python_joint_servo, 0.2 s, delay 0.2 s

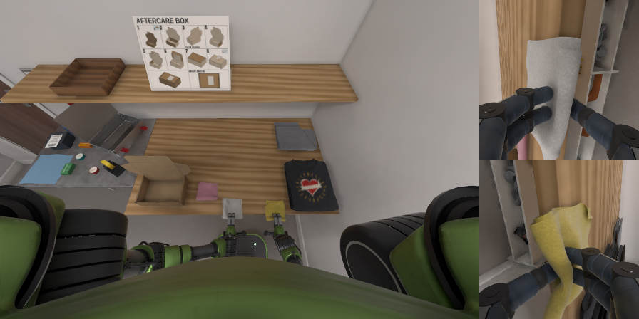R joints -10 -34 81 -8 -27 16, 278 -215 3, 87 0 -50, 50 1 87, 0, tips 0 -4 140, 12 11 144, -12 12 144. L joints -77 -18 73 -25 -53 92, 277 48 2, 87 0 -49, -49 0 -87, 11, tips 0 14 145, 12 -14 146, -12 -14 146. Torso joints 828. Base. Head 0 60. Camera 96 1 1017, 50 0 -87, 0 -100 0
right.servo_j([-0.172, -0.601, 1.409, -0.147, -0.467, 0.288])
right.gripper.move(0.000)
right.move_thumb(0.000, -0.004, 0.140)
right.move_index(0.012, 0.011, 0.144)
right.move_middle(-0.012, 0.012, 0.144)
left.servo_j([-1.352, -0.316, 1.274, -0.439, -0.925, 1.611])
left.gripper.move(0.011)
left.move_thumb(0.000, 0.014, 0.145)
left.move_index(0.012, -0.014, 0.146)
left.move_middle(-0.012, -0.014, 0.146)
torso.move(0.828)
base.move(0.000, 0.000, 0.000)
head.move(0.001, 1.048)

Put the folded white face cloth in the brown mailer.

right.servo_j([-0.318, -0.606, 1.363, -0.389, -0.372, 0.651])
right.move_thumb(0.000, 0.007, 0.134)
right.move_index(0.012, -0.002, 0.139)
right.move_middle(-0.012, -0.002, 0.139)
left.servo_j([-1.440, -0.304, 1.228, -0.545, -0.937, 1.770])
left.gripper.move(0.000)
left.move_thumb(0.000, 0.007, 0.145)
left.move_index(0.012, -0.008, 0.146)
left.move_middle(-0.012, -0.008, 0.146)
head.move(-0.001, 1.048)
